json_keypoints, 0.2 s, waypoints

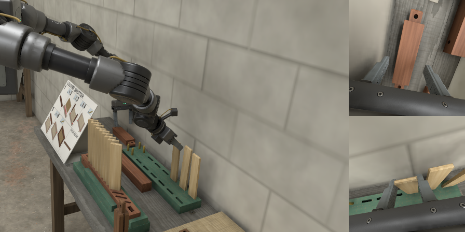R 688 -85 198, 70 17 -69, 23 -97 0, 41. L 582 417 87, 3 -17 -98, -97 -23 1, 72. Base. Camera 214 -1238 790, 34 87 -35, 94 -33 10
{"right": {"points": [603.4, -105.4, 281.2, 680.7, -55.8, 198.3, 694.9, -114.9, 198.5]}, "left": {"points": [578.2, 437.6, 205.6, 537.6, 406.5, 87.7, 627.1, 427.9, 87.2]}, "base": [0.0, 0.0, 0.000]}

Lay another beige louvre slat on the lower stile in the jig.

{"right": {"points": [603.5, -105.9, 289.3, 682.0, -61.2, 206.4, 693.7, -109.5, 206.3]}, "left": {"points": [578.1, 438.1, 205.4, 537.6, 407.0, 87.5, 627.0, 428.4, 87.0]}}
